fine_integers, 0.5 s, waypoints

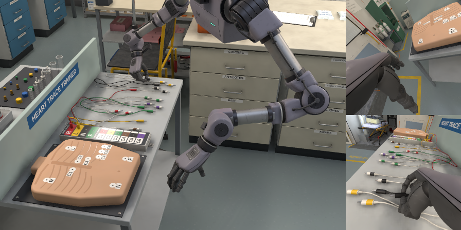R 162 -519 17, -37 28 -89, 74 67 -10, 1, tips 14 33 108, 22 54 108, 5 44 64, -12 42 57, -27 39 52. L 329 383 141, 0 0 -100, -100 0 0, 96, tips 15 12 123, 26 -105 124, 5 -106 125, -16 -106 122, -40 -102 103. Base. Camera 736 1254 1044, -32 -77 -56, -92 39 -1
16196,-51876,1686,-11103,-24243,-1420,97,1427,3305,10761,2151,5392,10842,500,4412,6354,-1163,4151,5662,-2750,3907,5171,32876,38330,14069,22211,-22217,-1,9600,1502,1195,12310,2592,-10541,12444,500,-10617,12530,-1611,-10633,12168,-3972,-10201,10319,0,0,0

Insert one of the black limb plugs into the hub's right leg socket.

24067,-45281,7218,-11114,-26785,-1410,0,1636,4186,10448,2052,4629,10432,500,4435,6343,-1159,4205,5592,-2735,3938,5124,32865,38290,14043,22216,-22219,-2,9600,1500,1194,12310,2592,-10540,12445,500,-10616,12531,-1611,-10632,12168,-3972,-10201,10319,-12,-14,-1
